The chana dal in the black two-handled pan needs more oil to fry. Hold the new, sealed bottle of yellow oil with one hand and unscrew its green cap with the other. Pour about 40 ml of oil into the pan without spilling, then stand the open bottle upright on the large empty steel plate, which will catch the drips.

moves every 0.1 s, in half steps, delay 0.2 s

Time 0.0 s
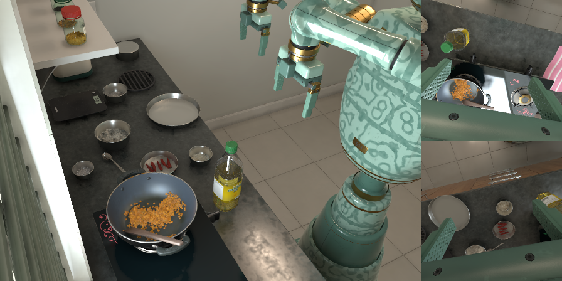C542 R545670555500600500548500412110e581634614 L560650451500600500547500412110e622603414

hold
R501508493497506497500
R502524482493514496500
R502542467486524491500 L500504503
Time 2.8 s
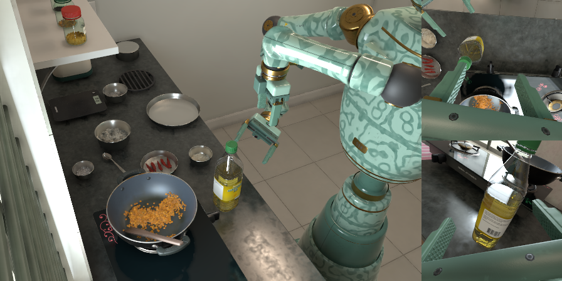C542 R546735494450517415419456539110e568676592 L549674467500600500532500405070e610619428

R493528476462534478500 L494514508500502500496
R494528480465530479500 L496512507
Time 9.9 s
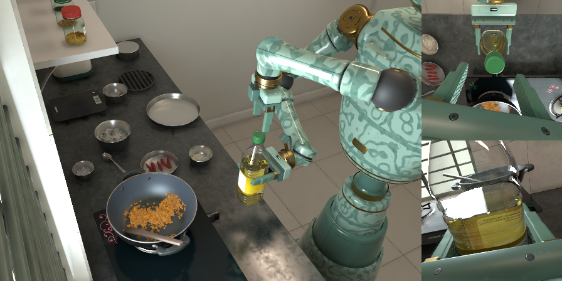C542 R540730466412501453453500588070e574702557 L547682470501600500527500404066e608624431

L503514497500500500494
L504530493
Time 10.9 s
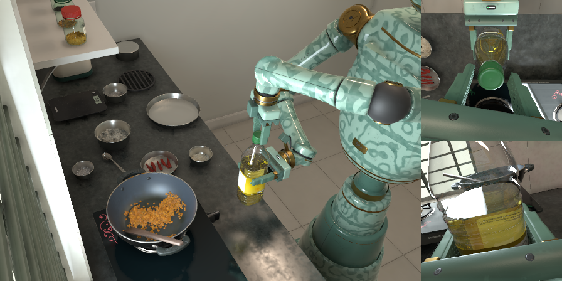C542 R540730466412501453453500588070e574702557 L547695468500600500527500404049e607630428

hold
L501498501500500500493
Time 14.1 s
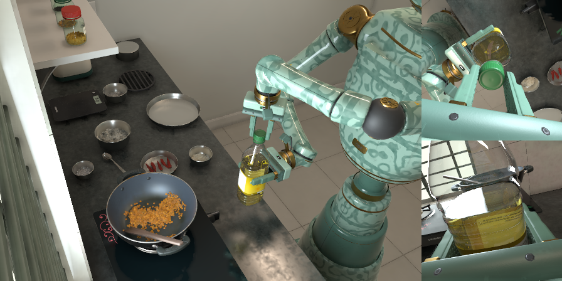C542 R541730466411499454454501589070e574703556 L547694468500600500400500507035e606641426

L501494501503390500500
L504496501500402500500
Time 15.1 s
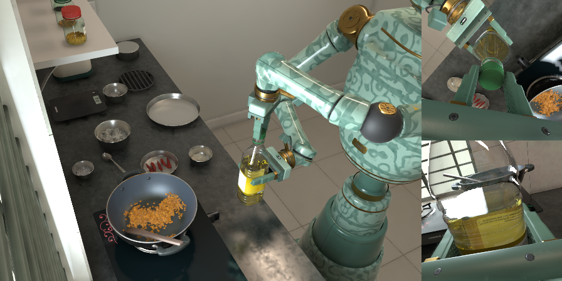C542 R541730466412500453453500588070e574702557 L547692468500600500450500413035e606643426

R499496501 L503464500
R493494504500502500500 L509462489500506500500
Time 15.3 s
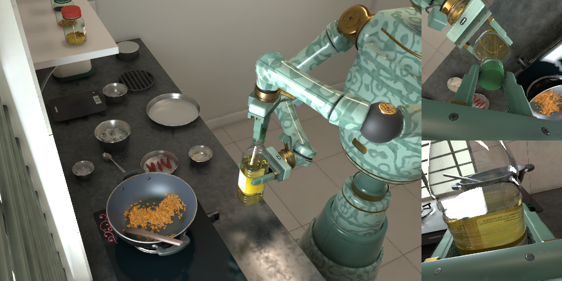C542 R541730466412500453453500588070e574702557 L547692468500600500450500413035e606643426

R484490507500504500500 L516470473500512500500e509490469
R470486510501508501500e492490500 L524486454500514500500
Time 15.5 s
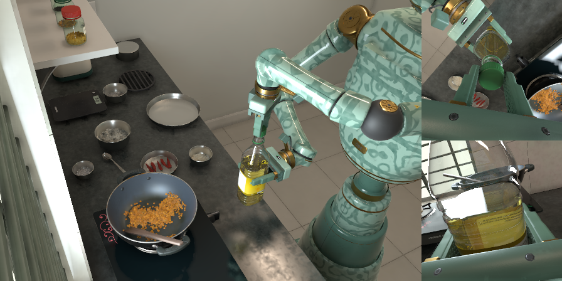C542 R540730467412500453453500588070e574702557 L548687468500600500450500413035e606639425

R456482515501512501500e490484499 L532502438500514500500
R442478521500516500500e486480500 L539516423499516499500
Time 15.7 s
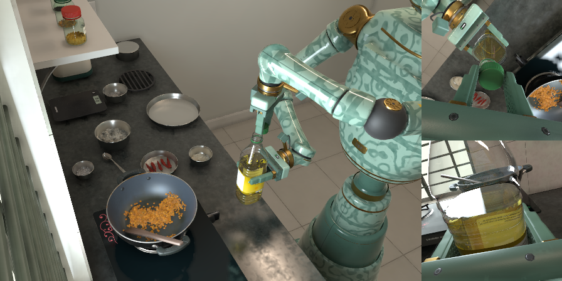C542 R539729467411501454454500589070e573702557 L549685466500600500447500415035e607639423

R432478528501518501500 L544534417499518499500
R416468532506520503500 L537558430500516500500
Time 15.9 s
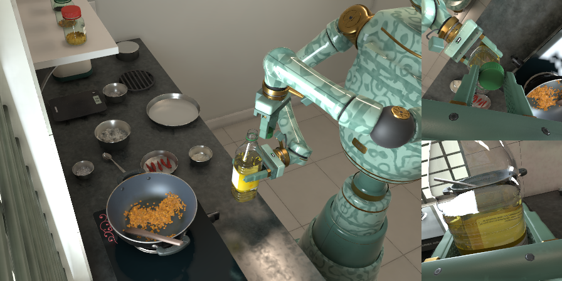C542 R532727469409500460460500591070e572699557 L553685457499600500441500419035e611640411

R408460535514522503500 L526584449501514499500
R405456537521522504500 L516598468500512497500
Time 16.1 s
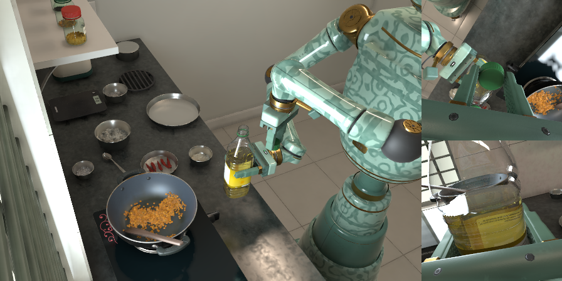C542 R524725472406500466466498594070e570697558 L557690448499600500436499423035e615644403

R409454536525520506500e469464500 L510604479500510500500
R415454533531518506500e469462497 L507606484499508501500
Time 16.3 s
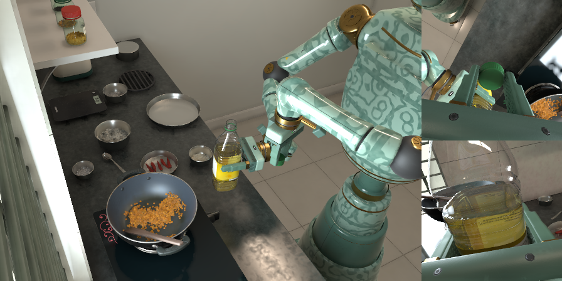C542 R514721476403501474474492596070e567694558 L559700443500600501432501427035e618650400

R422456529534516506500e475466494 L507606484499508501500
R428460523534514506500e479470490 L507606487500508500500
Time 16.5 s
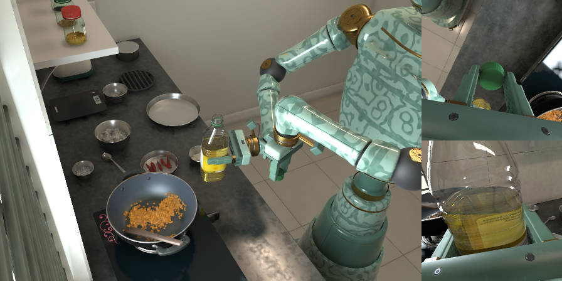C542 R504717480402501481481481596070e563690558 L560712441501600500429501429035e619657399

R435464516534512506500e482474484 L507604487501506501500
R442470507534508506500e483478480 L506604489500506503500
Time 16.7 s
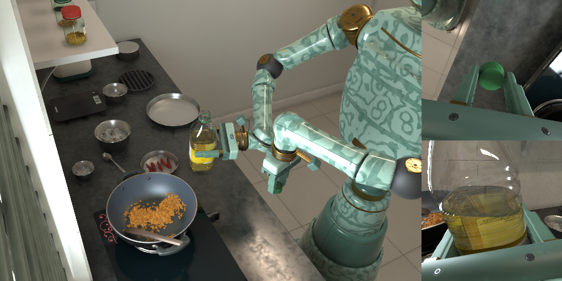C542 R497714483401502486486472595070e562689557 L560720440501600500428500431035e620660400

R451476498535506505500e485480476 L506606489500506503500
R460482491537504503500e487482473 L506606494
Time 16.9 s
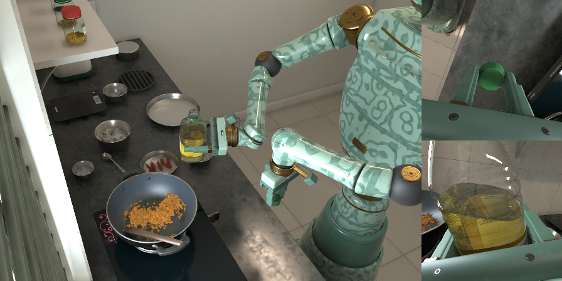C542 R488709485400501492492457590070e559685555 L561735438501600500426501433035e622670401

R466486486538502505500e492484469 L503604497
R470488481538500505500 L501600499
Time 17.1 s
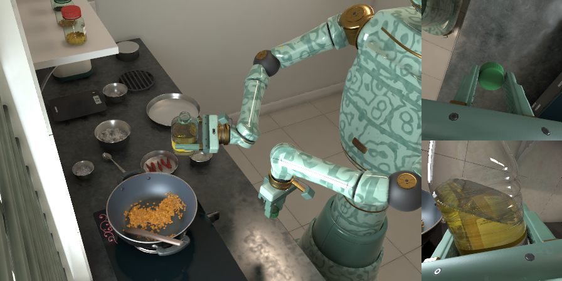C542 R483708485400500494495445583070e558683552 L562747437500600500424500435035e623676404

R472492480538500502500 L500594500
R473492479538500502500 L501580501
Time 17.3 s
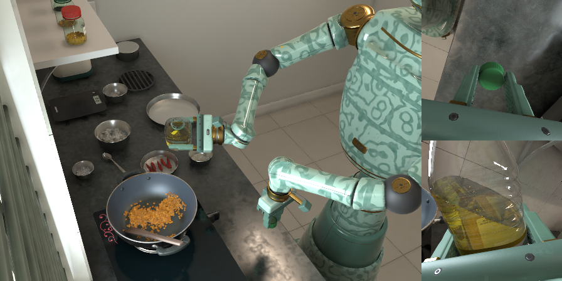C542 R480707483400500495496436577070e558682550 L562756437501600500424501435035e624679406

R475492477538500502500 L501562501
R478492480535500502500 L500542500
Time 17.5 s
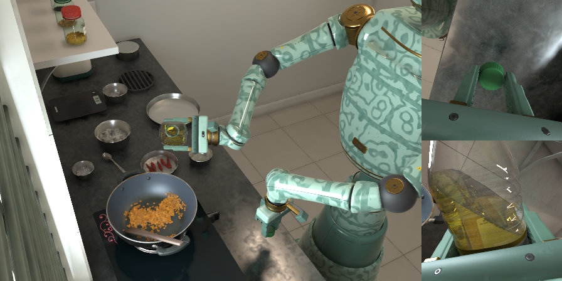C542 R475706481400500495497424565070e557680544 L562769436501600500424501435035e624686414

R480494483530498502500 L501524501499502501522
R486494486524498502500 L501510501
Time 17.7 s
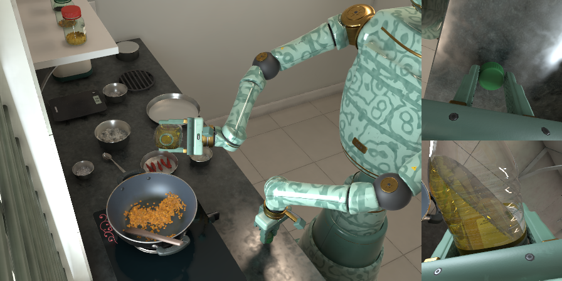C542 R473706479400500495497418557070e557680542 L562774436501600500424500435035e624688416

R490492490518500502500 L501502501500500500500
R494494491514500500500
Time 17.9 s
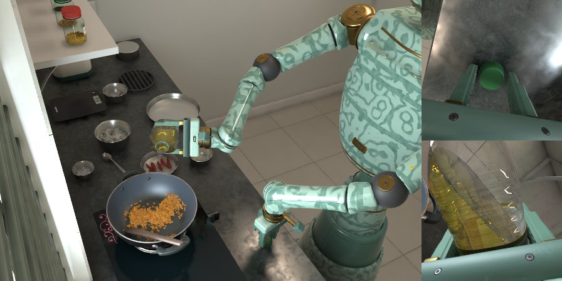C542 R469706477400500495498411545070e557679538 L562777437500600500424500435057e624689419

R496496496511500500500 L501494499
R500496497 L500480500
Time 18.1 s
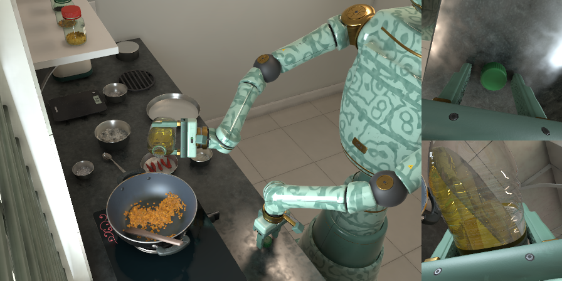C542 R468705476400500495498408540070e557678536 L562777437500600500424500435057e624689419

L501462501
L503440500
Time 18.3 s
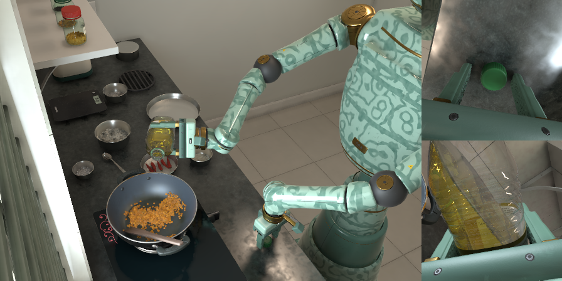C542 R468706476400501495498407537070e557678536 L562777436501600500424500435057e624688418

L506422497
R503494500503500500500 L511410494
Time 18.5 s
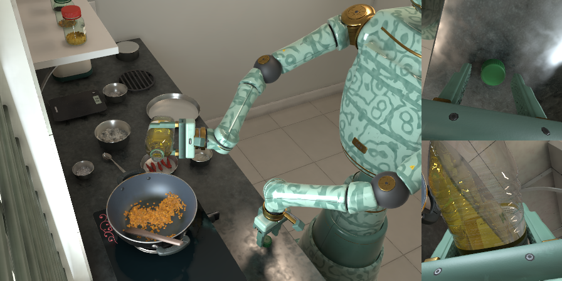C542 R468705475400501495498407537070e557678535 L562772437500600500424500435057e624686414

L521406490
L534408483
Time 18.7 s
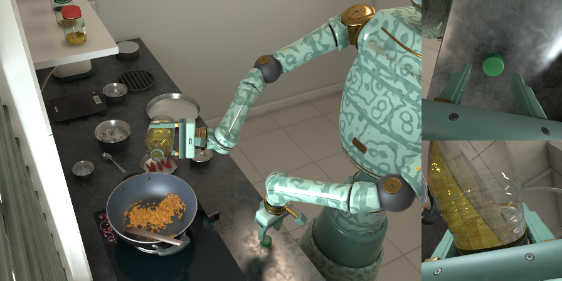C542 R468705475400501495498407537070e557678536 L562763436500600500424500435057e625682407

L547412476
R503496500 L555418471
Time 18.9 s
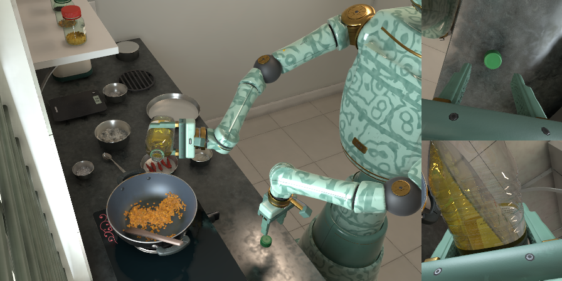C542 R468705475400501495497407537070e557678536 L564753435500600500424499435057e626677400

L560424469
L557434469
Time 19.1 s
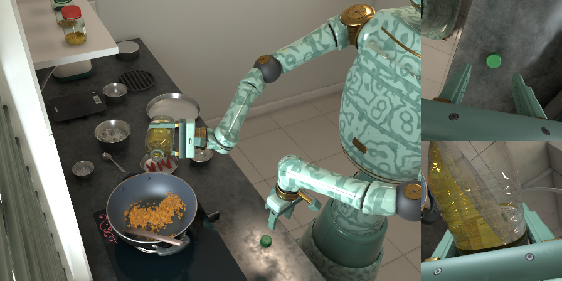C542 R468705475400501495497407537070e557678536 L569743432499600500424499435057e630672393

L550444474
L537458480
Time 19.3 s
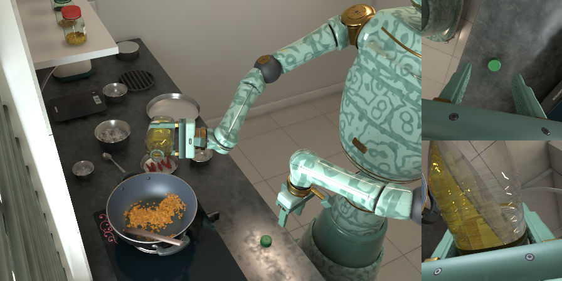C542 R468705475400501495498407537070e557678535 L575736429499600500424499435057e635668386

L527472487
L514484494
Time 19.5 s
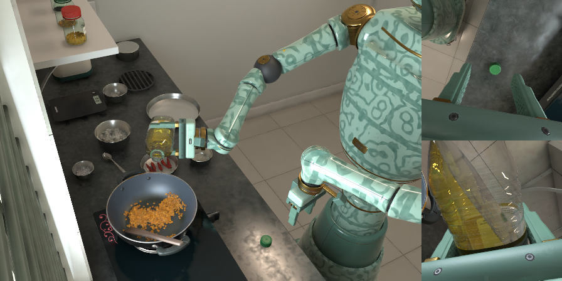C542 R468705475400501495498407537070e557678535 L580730426499600500424499435057e638665383

hold
hold
